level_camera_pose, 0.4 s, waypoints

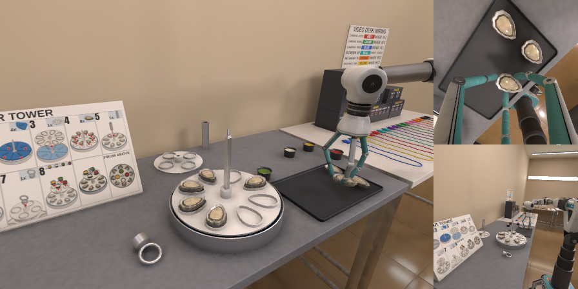R 397 373 646, 0 100 0, 66 0 -75, 44, tips 0 -28 199, 25 14 199, -25 14 199. Base. Camera 1253, 1 38 92, 100 -1 0
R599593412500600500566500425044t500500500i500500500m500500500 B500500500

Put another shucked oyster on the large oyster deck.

R582583401500600500597500476029t500505499i492496498m509495498
